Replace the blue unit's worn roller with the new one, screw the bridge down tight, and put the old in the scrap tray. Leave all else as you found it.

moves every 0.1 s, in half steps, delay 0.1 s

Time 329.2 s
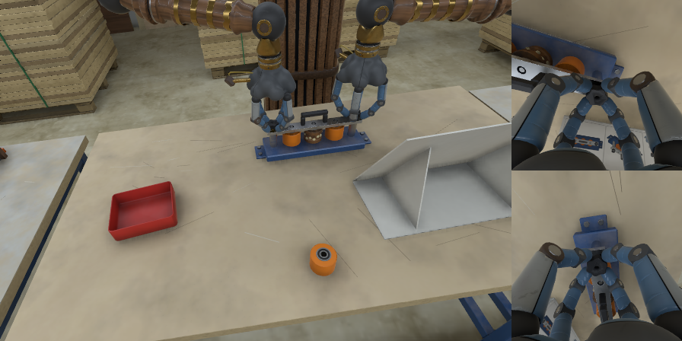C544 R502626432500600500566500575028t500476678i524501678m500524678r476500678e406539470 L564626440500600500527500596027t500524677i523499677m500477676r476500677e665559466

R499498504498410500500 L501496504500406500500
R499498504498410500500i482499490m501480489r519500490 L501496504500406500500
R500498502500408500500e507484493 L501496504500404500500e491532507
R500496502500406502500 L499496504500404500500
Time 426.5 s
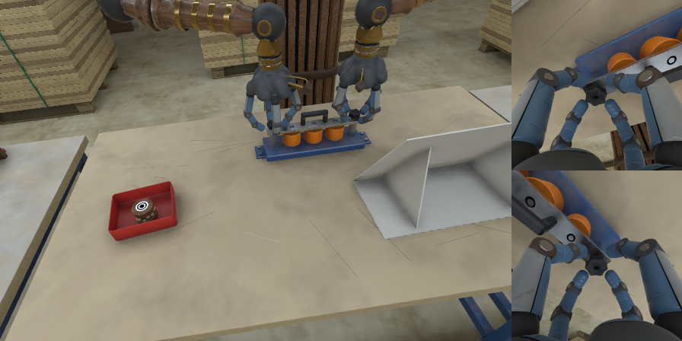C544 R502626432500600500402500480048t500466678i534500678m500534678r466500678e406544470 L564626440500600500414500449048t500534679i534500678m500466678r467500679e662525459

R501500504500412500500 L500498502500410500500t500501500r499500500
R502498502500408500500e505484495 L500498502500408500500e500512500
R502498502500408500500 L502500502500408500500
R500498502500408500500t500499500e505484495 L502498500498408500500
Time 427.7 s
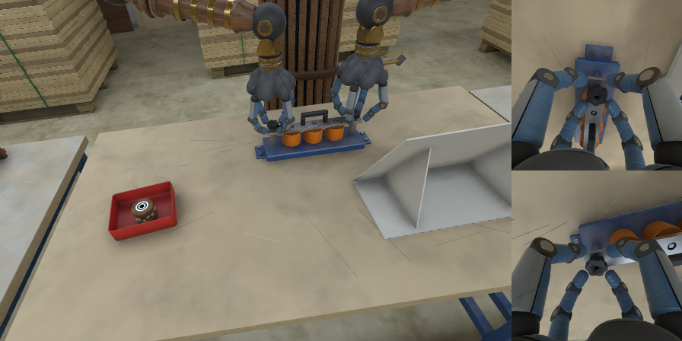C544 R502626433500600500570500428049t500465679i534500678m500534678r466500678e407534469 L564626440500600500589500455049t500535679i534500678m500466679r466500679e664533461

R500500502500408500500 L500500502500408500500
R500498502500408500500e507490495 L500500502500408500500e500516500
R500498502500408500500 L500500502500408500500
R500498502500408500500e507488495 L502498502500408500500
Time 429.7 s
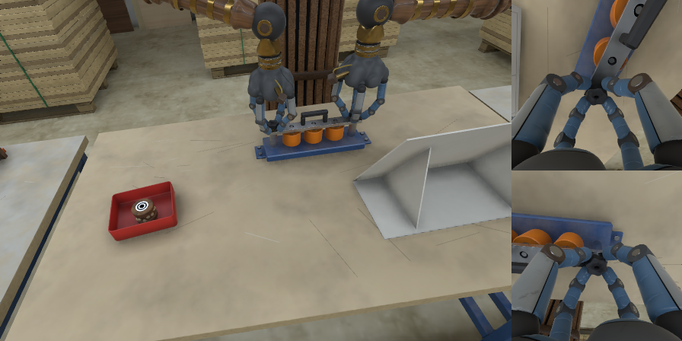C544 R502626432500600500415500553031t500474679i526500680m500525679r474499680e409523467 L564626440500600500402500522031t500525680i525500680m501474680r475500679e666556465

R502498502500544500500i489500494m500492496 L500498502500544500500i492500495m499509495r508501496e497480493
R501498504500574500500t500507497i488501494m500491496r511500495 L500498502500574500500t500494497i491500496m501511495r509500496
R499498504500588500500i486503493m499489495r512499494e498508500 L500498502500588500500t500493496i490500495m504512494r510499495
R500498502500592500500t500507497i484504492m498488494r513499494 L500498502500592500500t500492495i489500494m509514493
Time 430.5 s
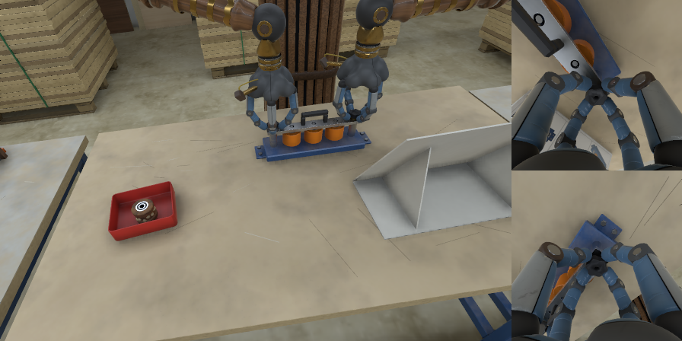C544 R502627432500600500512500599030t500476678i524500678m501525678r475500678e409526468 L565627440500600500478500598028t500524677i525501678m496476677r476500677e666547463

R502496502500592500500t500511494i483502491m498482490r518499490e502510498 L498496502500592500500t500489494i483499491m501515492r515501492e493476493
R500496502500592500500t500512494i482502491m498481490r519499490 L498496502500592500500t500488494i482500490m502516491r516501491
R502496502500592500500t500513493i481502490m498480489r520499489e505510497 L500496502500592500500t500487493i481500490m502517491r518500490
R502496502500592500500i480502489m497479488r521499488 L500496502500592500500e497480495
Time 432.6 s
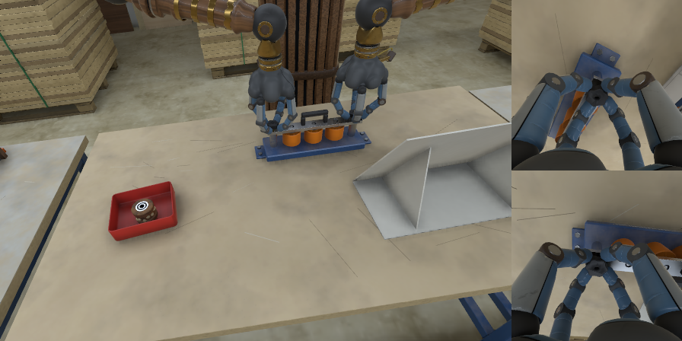C544 R502627433500600500582500443028t500477677i524498678m502524677r476500677e407533468 L564627440500600500597500475027t500524677i524500677m493478676r476502677e664535461

R500496502500552500500t500516491i477506486m494475485r525497485 L500494502500552502500i469505480r531498480
R500496500500552500500i477505487 L498496502500554502500
R500496502498552500500t500517490i475505485m495473484r527497484e505504497 L498496502500554500500i470509480m507528482r531493480e497492495
R500496502498554500500t500520488i471506482m495470481r530497481 L498496502500552500500
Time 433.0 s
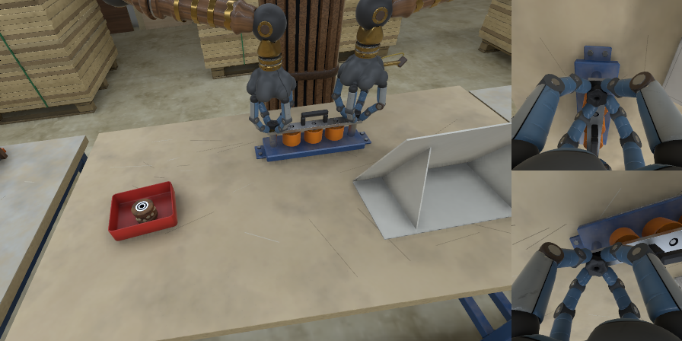C544 R502627433500600500554500416028t500476677i524498678m501524677r476500678e407535469 L565627440500600500579499438025t500523677i523497677m489478676r476506677e664533461

R500496502500554500500t500522487i468506480m494467478r533496478 L498494502502552502500i470510480m509528482r531492480
R500496502500552500500 L498494502502554502500e500492500
R500496502500552500500i469507480r533494478e502504498 L497494504500552500500i469512480m510528482r530490481
R500496502500540500500i469509480m492467478r533493478 L499494504500540500500
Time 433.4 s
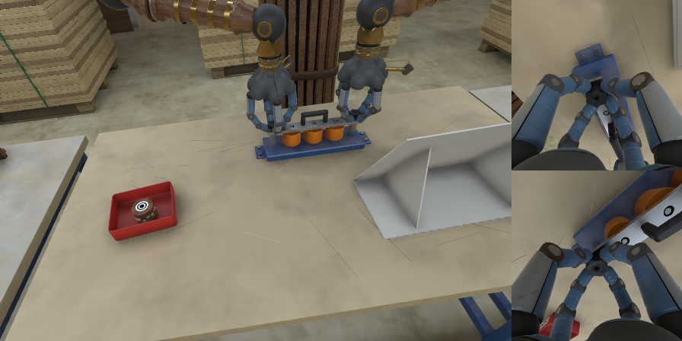C544 R502627433500600500516500401027t500477677i523496677m503524677r476503677e406537469 L565627440500600500548500412024t500522677i523497677m488479676r477506677e663531460

R500496502498526502500 L499494504500526502500i469513479m512528482r530488480
R502496502498520502500i470513481m488468479r533489478 L499494504500520502500
R502496502500520500500 L499494504500520500500i469514479m513528482r530487480
R500498502500498500500i470514481m487468478r533488478 L500498502500498500500
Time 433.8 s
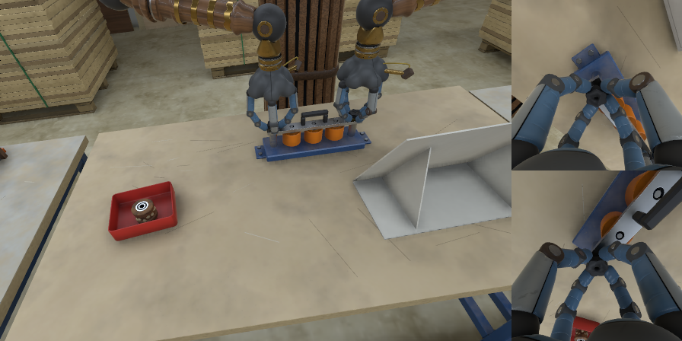C544 R502627433500600500497500400027t500477677i523495677m505523677r477504677e407537469 L564627440500600500531500405024t500522677i523497677m488479675r477506677e663530460

Li469516479m514528482r530486480
Ri470514481r533488477
hold
Lm514529481r530486480
Rt500519489i474512484m490471481r530489480 Lt500483489i473510482m512525484r527488483
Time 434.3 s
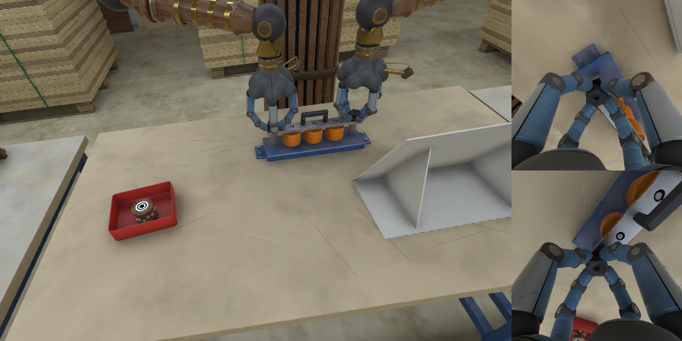C544 R502627433500600500501500400027t500477677i523497677m504524677r477502677e406537469 L564627440500600500534500406024t500522677i524501677m489478676r477504677e663530460

Rt500508496i489504495m496487494r513496494 Lt500493496i488504494m504511494r512496494
Rt500499500i500500501m500500501r500500501 Lt500501500i500500501m499500500r500501500
Rt500499500i501500500m500501500r499500500 Lt500501500i501500500m500499500r499500500
Rt500499499i501501499m499501499r499499499 Lt500501500i502501500m501499500r499499500
Rt500498499i502501499m499502499r498499499 Lt500502500m501498500r498498500
Rt500496500i505502500m498504500r495499500 Lt500504500i504501500m502495500r496498500
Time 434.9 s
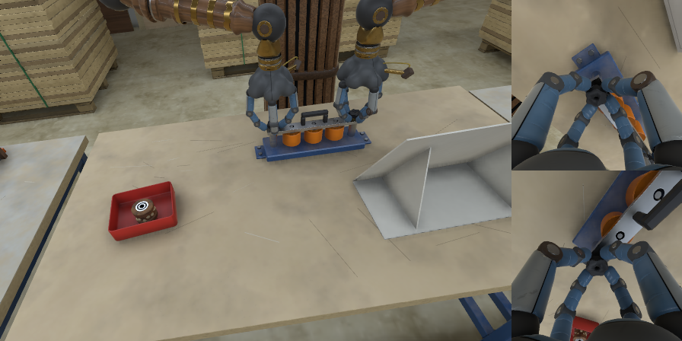C544 R502627433500600500500500400032t500474677i526495678m504526678r474503678e406537469 L564627440500600500533500406029t500525677i526500678m488476676r475506677e663530460

Rt500488501i513503501m497512501r488498501 Lt500512501i512500500m505486501r487496501
Rt500488501i517504501m497512501r488498501 Lt500512501i513500501m509486502r483495501
Ri516504501 Lt500509501m508490502
Ri512504501 Lt500504501m506495502r490497502
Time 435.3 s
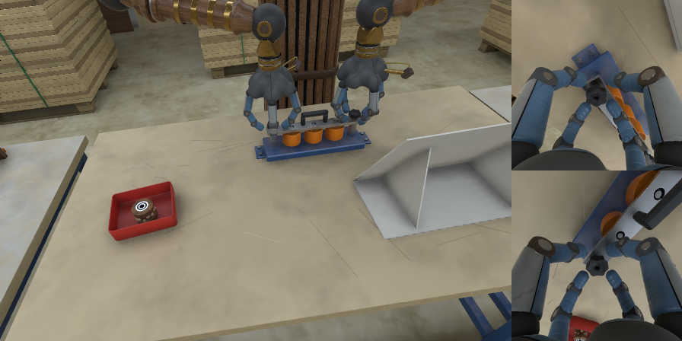C544 R502627433500600500499500400055t500462678i538499678m501537678r463501679e406537469 L564627440500600500533500406053t500537678i537501678m495464678r463501677e663530460

Ri508503501m499502500r498499500 Lm503498501r494498502
Lt500501500
Ri502500501 Li500499500m501499500
R502498502i500499501 Lr497499502
Rt500499501i499499502 L500498502
R500496502i498499501
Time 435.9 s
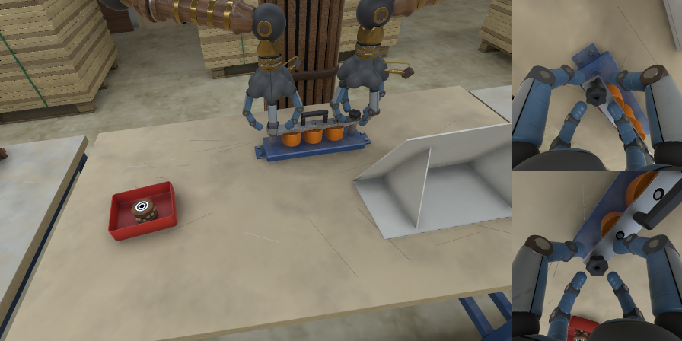C544 R502627433500600500499500400059t500461678i545502678m500540678r461500679e406537469 L564627440500600500533500406059t500539678i539500678m499460679r458499678e663530460

R499488504i498499501 L501488504r498500501
R499474504i497498500 L501476504r499500501
R497448504496500501500i496499500e496468501 L504452503496500499500r503501500
R493426507490500500500i497499499 L508430501490500500500r504501499
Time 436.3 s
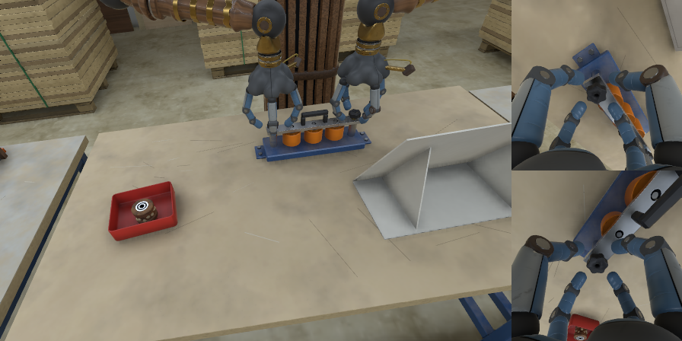C544 R502624433500600500499500400060t500460679i543501680m500540678r461500679e406536469 L565624440500600500533500406059t500539678i539500678m500460679r456499680e664528461

R473414520484500501500e469442531 L527416498484500501500e528444529
R448410532482500501500e448438557 L547410495482500501500e549436548
R429418541482500501500e433446578 L568416491480500501500e566444567
R416434547482502501500e426458598 L583432485480500501500e576458581
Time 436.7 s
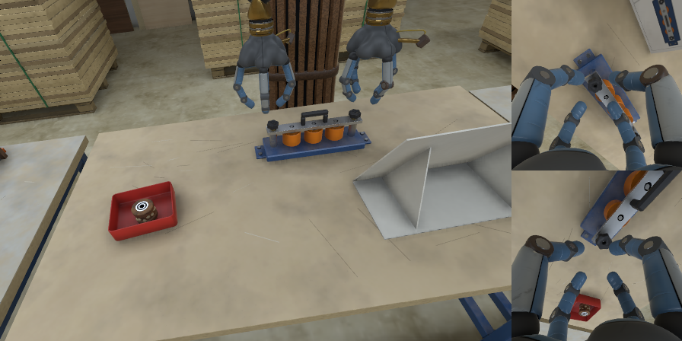C544 R496606436499599489500489401060t500460679i540500679m500540678r461500679e398523477 L571606438499599488533489406060t500539678i539500678m500460679r460500679e671515468

R416448543484502501500e431470600 L583446485484500501500e570472582
R427458537486500502500e445478592 L573456487486500502500e557480576
R447470526489500502500 L554468488490500500500
R465480519494500501500 L538480492494500499500
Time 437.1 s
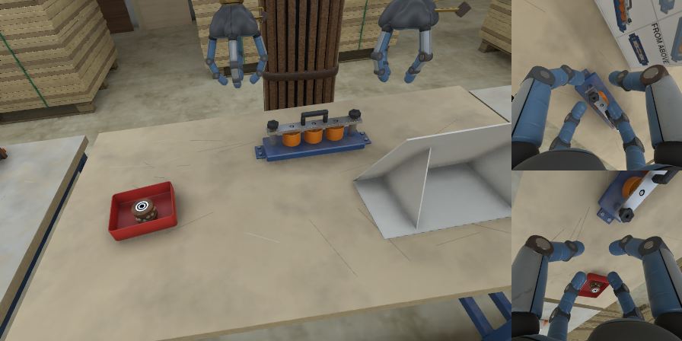C544 R478593445499597475499475403060t500460679i540500679m500540678r461500679e383515500 L588593435498597475533477409060t500539678i539500678m500460679r460500679e687508486

R480488509498500502500 L519488495496500499500
L506496499
hold
hold
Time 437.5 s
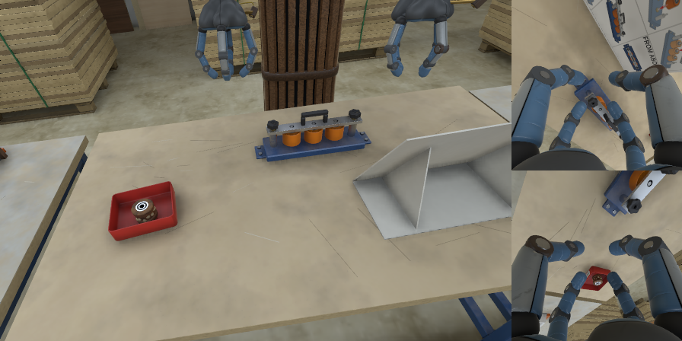C544 R473590447498596472500472404060t500460679i540500679m500540678r461500679e379514508 L593590433497596472533474409060t500539678i539500678m500460679r460500679e690507492

hold
hold
hold
R499498504 L499498504
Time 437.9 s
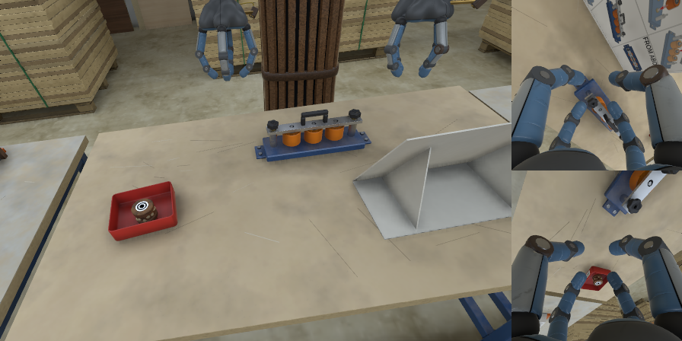C544 R473590447498596472500472404060t500460679i540500679m500540678r461500679e379513507 L593590433498596472533474409060t500539678i539500678m500460679r460500679e690507492

hold
hold
hold
hold
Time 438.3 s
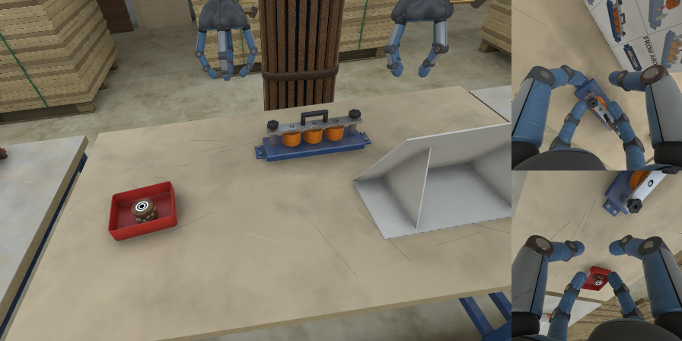C544 R473590447498596472500472404060t500460679i540500679m500540678r461500679e379513508 L593590433498596472533474409060t500539678i539500678m500460679r460500679e690507492

hold
hold
hold
hold
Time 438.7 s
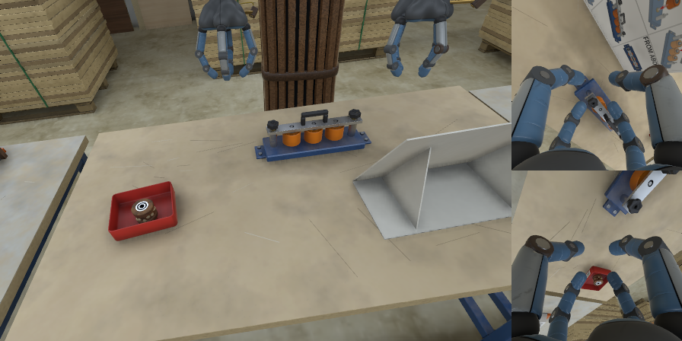C544 R473590447498596472500472404060t500460679i540500679m500540678r461500679e379513508 L593590433498596472533474409060t500539678i539500678m500460679r460500679e690507492

done
